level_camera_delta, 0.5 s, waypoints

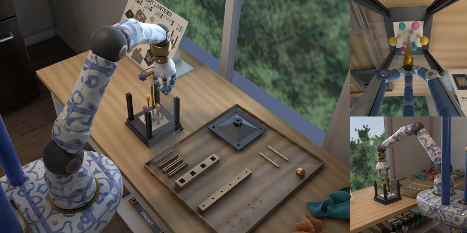R -37 974 1187, 7 100 5, -10 -4 99, 1, tips 0 -9 146, 7 3 146, -8 5 147. Base. Camera 1135, 0 68 73, 100 0 0

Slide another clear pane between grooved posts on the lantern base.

R500500500500500500520t500490500i510506500m491506500 B500500500
